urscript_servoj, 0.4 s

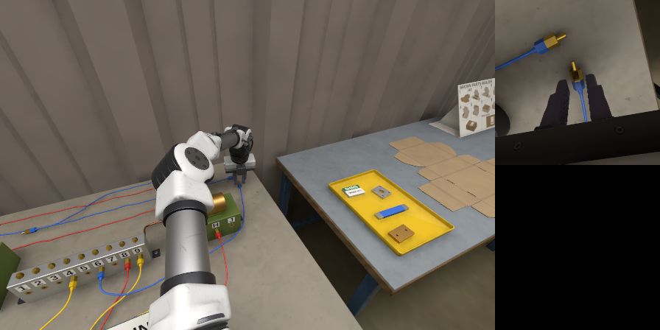R joints 3 103 131 52 -123 -64 -33, 891 -255 31, 10 -1 -99, -18 -98 -1, 23. Torso joints 675. Base. Camera 250 -32 630, 74 -30 -61, -37 -93 0
servoj([0.0438, 1.7937, 2.2787, 0.9038, -2.1526, -1.1184, -0.5838])
rq_move(202)
set_torso([0.675])
set_base([0.000, 0.000, 0.0000])

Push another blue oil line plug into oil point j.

servoj([0.0367, 1.7572, 2.2462, 0.8977, -2.1010, -1.1144, -0.6000])
set_torso([0.674])
